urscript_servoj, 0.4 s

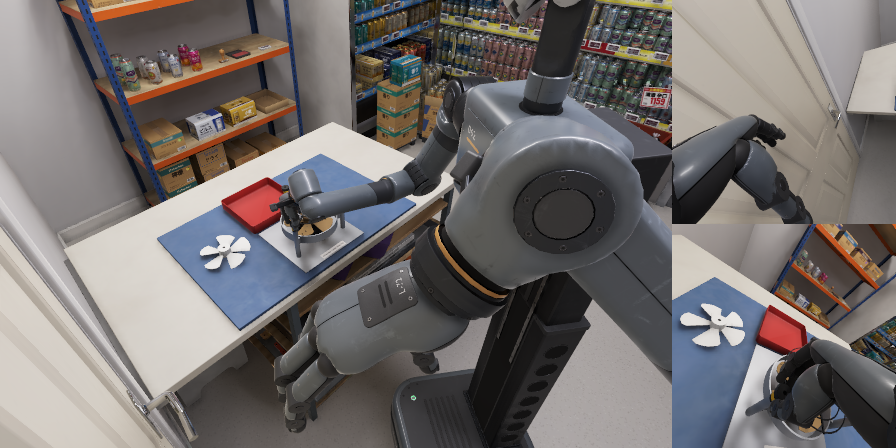R joints 6 23 -18 102 -13 -101 88, 514 -340 166, 0 1 -100, 32 -95 -1, 23, tips 17 26 124, 25 66 124, 6 66 124, -13 40 67. L joints -5 88 50 121 94 -97 28, 430 417 615, 0 0 -100, -100 0 0, 96, tips 17 13 122, 29 -106 123, 6 -107 125, -18 -107 121. Torso joints 863. Base. Camera 459 601 946, -6 -76 -65, -99 12 -5
servoj([0.1104, 0.3992, -0.3123, 1.7863, -0.2277, -1.7547, 1.5290]) # right
rq_move(193) # right
set_thumb([0.017, 0.026, 0.124]) # right
set_index([0.025, 0.066, 0.124]) # right
set_middle([0.006, 0.066, 0.124]) # right
set_ring([-0.013, 0.040, 0.067]) # right
servoj([-0.0939, 1.5371, 0.8806, 2.1079, 1.6384, -1.6997, 0.4966]) # left
rq_move(0) # left
set_thumb([0.017, 0.013, 0.122]) # left
set_index([0.029, -0.106, 0.123]) # left
set_middle([0.006, -0.107, 0.125]) # left
set_ring([-0.018, -0.107, 0.121]) # left
set_torso([0.863])
set_base([0.000, 0.000, 0.0000])

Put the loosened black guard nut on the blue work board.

servoj([0.0951, 0.4158, -0.3210, 1.8072, -0.2191, -1.7284, 1.4928]) # right
rq_move(200) # right
set_thumb([0.017, 0.025, 0.123]) # right
set_index([0.025, 0.060, 0.124]) # right
set_middle([0.006, 0.065, 0.125]) # right
servoj([-0.0941, 1.5355, 0.8809, 2.1066, 1.6385, -1.7001, 0.4949]) # left
set_base([0.000, 0.000, -0.0007])
